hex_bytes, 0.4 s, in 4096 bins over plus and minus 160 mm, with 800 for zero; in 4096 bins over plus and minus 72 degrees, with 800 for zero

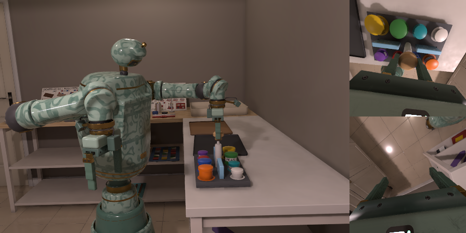R -197 298 746, 1 100 -1, 36 0 93, 110. L 174 320 1225, 0 100 1, -14 1 -99, 44. Base. Camera 490, -1 19 98, 100 4 0

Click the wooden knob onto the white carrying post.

8008008008008008000007F67FC8FD800800800B0C800800800
